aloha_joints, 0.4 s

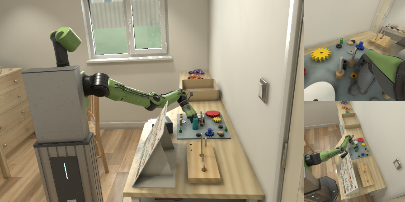R joints 34 51 40 -99 135, 346 -717 17, 8 -33 -94, -97 -22 0, 20, tips 17 23 106, 17 71 108, 6 43 74, -10 40 66. Torso joints 629. Base. Camera -1250 -471 737, 95 2 -32, 0 -100 -6
[0.594, 0.885, 0.696, -1.725, 2.358, 0.21, 0.017, 0.023, 0.106, 0.017, 0.071, 0.108, 0.006, 0.043, 0.074, -0.010, 0.040, 0.066, 0.629, 0.000, 0.000, 0.000]

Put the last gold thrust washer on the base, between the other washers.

[0.590, 0.880, 0.686, -1.706, 2.357, 0.20, 0.017, 0.023, 0.106, 0.017, 0.070, 0.108, 0.006, 0.043, 0.073, -0.010, 0.040, 0.065, 0.629, 0.000, 0.000, 0.000]
